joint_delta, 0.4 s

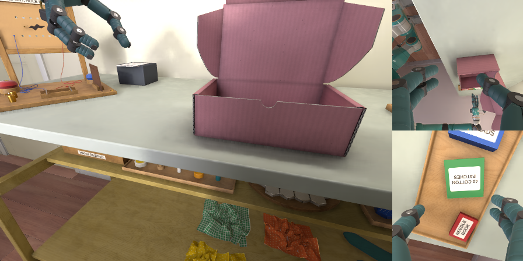R joints 99 84 -70 87 -83 81 -82, 576 -385 870, 9 4 -99, 32 -95 -1, 103, tips 0 -61 146, 12 59 147, -12 59 147. L joints 66 91 -30 98 -51 79 14, 485 283 935, -1 -64 -77, 98 -14 10, 59, tips 0 39 146, 12 -38 147, -12 -38 147. Torso joints 381. Base. Head 17 25. Camera 185 27 936, 86 26 -43, 29 -96 0

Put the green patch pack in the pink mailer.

R519509477510509492504501t500500500i500500500m500500500 L496508504506506497499501t500500499i500500500m500500500 T499 B541493500 E499500
